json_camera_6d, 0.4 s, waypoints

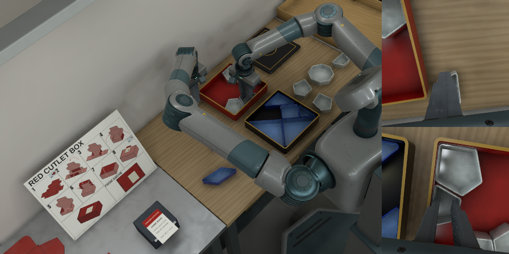R 236 -125 1921, 15 57 80, -71 -50 49, 21. L 24 -117 1914, 15 58 80, -71 63 -32, 0. Base. Camera 2419, -15 -58 -80
{"right": {"position": [0.236, -0.125, 1.921], "rotation": [-0.687, 0.647, -0.332, -0.710, -0.501, 0.494], "gripper": 0.021}, "left": {"position": [0.024, -0.117, 1.914], "rotation": [0.691, 0.517, -0.505, -0.707, 0.630, -0.321], "gripper": 0.000}, "base": [0.000, 0.000, 0.000]}

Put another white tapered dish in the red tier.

{"right": {"position": [0.237, -0.123, 1.923], "rotation": [-0.688, 0.642, -0.338, -0.710, -0.500, 0.496], "gripper": 0.025}, "left": {"position": [0.024, -0.117, 1.914], "rotation": [0.691, 0.520, -0.502, -0.707, 0.631, -0.320], "gripper": 0.001}, "base": [0.000, 0.000, -0.001]}
